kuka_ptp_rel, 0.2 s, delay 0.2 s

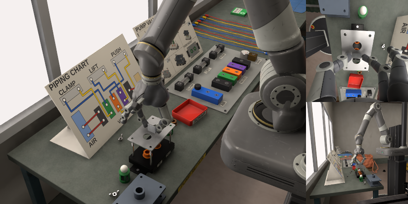R joints -13 18 -7 135 -2 30 -1, 427 42 932, 1 0 -100, 100 -9 0, 28, tips 0 -27 176, 30 94 176, 0 24 178, -30 101 175. Torso joints 802. Camera 7 796 1671, 39 -70 -60, -88 -48 0

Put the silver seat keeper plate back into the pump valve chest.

PTP_REL {A1 -0.01, A2 0.16, A3 0.00, A4 -0.15, A5 0.00, A6 0.05, A7 -0.01}
GRIP(12.7)
